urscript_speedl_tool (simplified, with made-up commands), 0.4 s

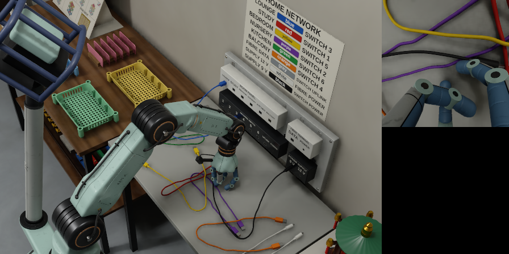R 115 1446 1178, -9 97 -21, 40 23 89, 34, tips 0 29 102, 20 14 147, -18 11 147. Base. Camera 1465, 0 70 72, 100 -1 0

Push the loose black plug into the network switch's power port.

speedl(in_tool([-0.001, 0.001, 0.009, 0.00, 0.00, 0.00]), a=5)
rq_move(194)
set_thumb([0.000, 0.000, 0.000])
set_index([-0.006, -0.005, 0.001])
set_middle([0.000, 0.000, 0.000])
set_base([0.000, 0.000, 0.000])
